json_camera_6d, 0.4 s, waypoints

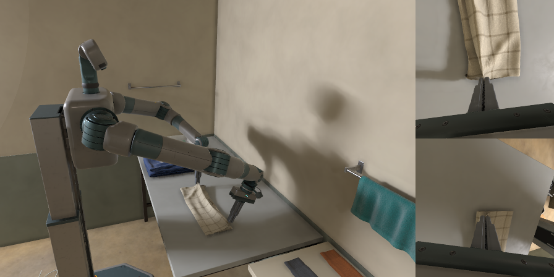R 113 400 1341, -42 89 17, -83 -30 -47, 2. L -65 267 1686, -11 94 32, -92 3 -38, 2. Base. Camera 900, 2 -93 -36
{"right": {"position": [0.113, 0.400, 1.341], "rotation": [0.366, 0.339, -0.867, -0.829, -0.305, -0.469], "gripper": 0.002}, "left": {"position": [-0.065, 0.267, 1.686], "rotation": [0.367, 0.340, -0.866, -0.924, 0.028, -0.381], "gripper": 0.002}, "base": [0.000, 0.000, 0.000]}

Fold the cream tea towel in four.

{"right": {"position": [0.115, 0.411, 1.347], "rotation": [0.366, 0.338, -0.867, -0.824, -0.316, -0.471], "gripper": 0.001}, "left": {"position": [-0.066, 0.276, 1.690], "rotation": [0.369, 0.343, -0.864, -0.925, 0.042, -0.378], "gripper": 0.000}, "base": [0.000, 0.000, 0.000]}
